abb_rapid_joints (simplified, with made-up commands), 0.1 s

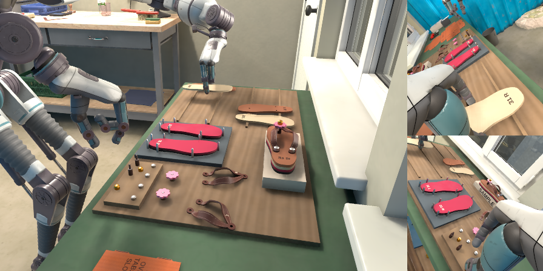R joints 80 93 -66 131 -105 41 -170, 533 -368 136, 0 0 -100, 85 53 0, 12, tips 22 35 153, 23 81 155, 8 55 93. L joints 91 61 -75 107 103 -59 -52, 632 212 69, 1 0 -100, -4 100 0, 38, tips 22 -17 154, 21 -98 155, 9 -55 84. Torso joints 414. Base. Camera 879 -910 464, -21 86 -47, 97 23 0
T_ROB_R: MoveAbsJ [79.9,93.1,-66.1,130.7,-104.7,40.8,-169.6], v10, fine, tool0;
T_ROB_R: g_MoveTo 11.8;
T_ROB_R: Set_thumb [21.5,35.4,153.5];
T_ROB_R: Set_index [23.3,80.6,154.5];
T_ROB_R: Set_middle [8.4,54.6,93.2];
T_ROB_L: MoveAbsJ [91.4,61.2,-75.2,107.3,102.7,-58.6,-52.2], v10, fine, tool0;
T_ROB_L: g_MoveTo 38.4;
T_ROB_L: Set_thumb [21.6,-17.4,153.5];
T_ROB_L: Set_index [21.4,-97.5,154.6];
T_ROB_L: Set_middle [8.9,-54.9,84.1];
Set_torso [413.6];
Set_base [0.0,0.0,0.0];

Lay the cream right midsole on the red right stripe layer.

T_ROB_R: g_MoveTo 12.0;
T_ROB_R: Set_thumb [21.6,35.1,153.9];
T_ROB_R: Set_index [23.2,81.1,154.6];
T_ROB_R: Set_middle [8.2,54.6,93.5];
T_ROB_L: MoveAbsJ [93.2,57.0,-76.1,108.6,99.5,-58.2,-45.7], v300, fine, tool0;
T_ROB_L: g_MoveTo 23.1;
T_ROB_L: Set_thumb [21.6,-21.0,153.4];
T_ROB_L: Set_index [22.2,-94.3,154.4];
T_ROB_L: Set_middle [8.8,-54.9,84.0];
Set_base [-0.1,0.0,0.0];
